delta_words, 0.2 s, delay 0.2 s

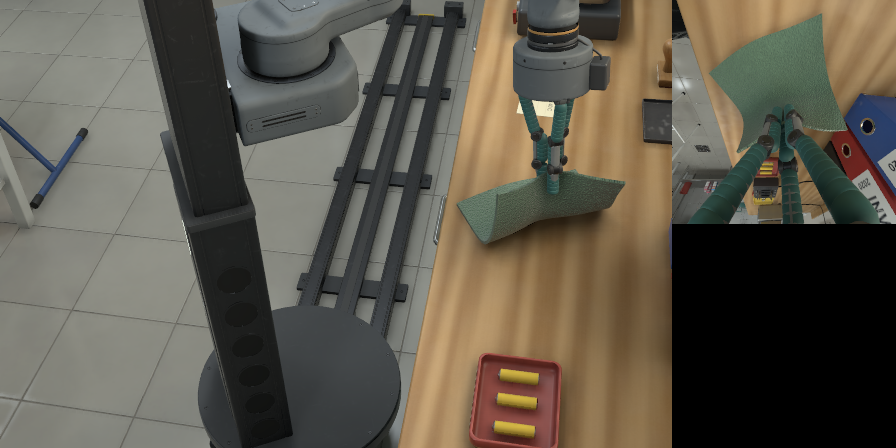R 240 834 961, 3 97 -24, 79 12 60, 5. Base. Camera 1813, -5 68 73, 100 7 0

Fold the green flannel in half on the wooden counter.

R left 14 down 24 away 44 tipnear 15 cw 5 tipright 1 close 5 B500500500
